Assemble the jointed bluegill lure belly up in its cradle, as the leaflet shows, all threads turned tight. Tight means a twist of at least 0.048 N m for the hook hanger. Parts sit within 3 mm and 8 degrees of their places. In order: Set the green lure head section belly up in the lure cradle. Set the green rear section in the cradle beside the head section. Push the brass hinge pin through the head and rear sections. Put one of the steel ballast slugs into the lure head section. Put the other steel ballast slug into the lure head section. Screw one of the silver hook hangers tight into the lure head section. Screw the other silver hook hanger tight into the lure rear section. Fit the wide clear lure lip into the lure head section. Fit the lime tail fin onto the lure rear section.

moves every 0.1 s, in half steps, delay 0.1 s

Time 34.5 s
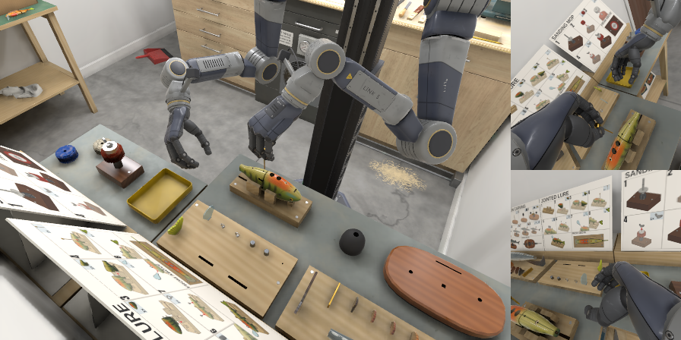C549 R470646391562567459445500416038t515520624i521573625m504573625r487574621l472576610e511631480 L510627382499600499589501545003t516464625i521445625m503447626r488452622l472450610e600617377

L503518509503502499500
L502510501
L503502499
hold
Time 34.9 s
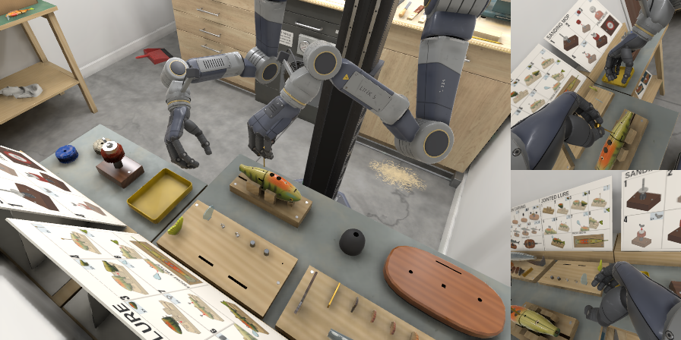C549 R470646391562567459445500416038t515520624i521573625m504573625r487574621l472576610e511631480 L510630384500600500590500544003t516464625i521445625m504447626r488452622l472450610e600618379

hold
L501498503
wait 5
L503500499
hold
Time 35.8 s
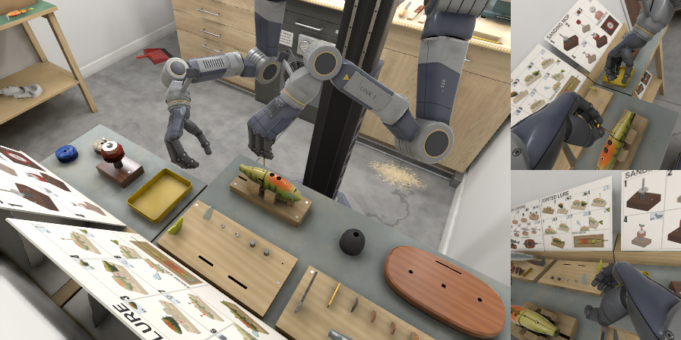C549 R470646391562567459445500416038t515520624i521573625m504573625r487574621l472576610e511631480 L510630384500600500590500544003t516464625i521445625m504447626r488452622l472450610e600618379

hold
Lt498492498i499503499
hold
L501500503
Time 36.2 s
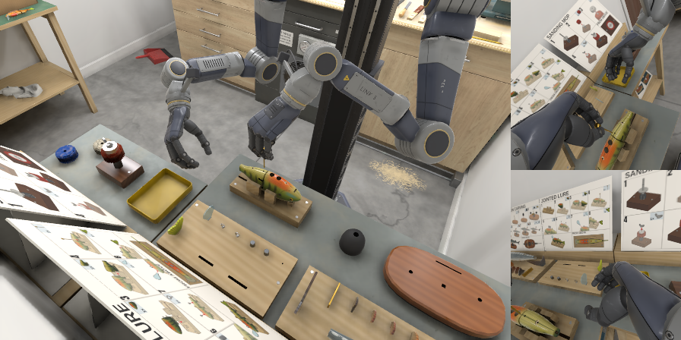C549 R470646391562567459445500416038t515520624i521573625m504573625r487574621l472576610e511631480 L510630383500600500590500544003t516464625i521445625m504447626r488452622l472450610e600618379

L501506503
L501514503
L502514501
L502510501
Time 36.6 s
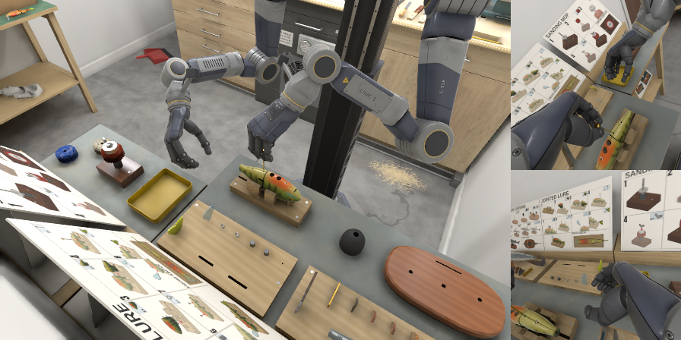C549 R470646391562567459445500416038t515520624i521573625m504573625r487574621l472576610e511631480 L510633383500600500590500544003t515464625i521445625m504447626r488452622l472450610e601619381

L501508503
L501508503
L502504501
hold
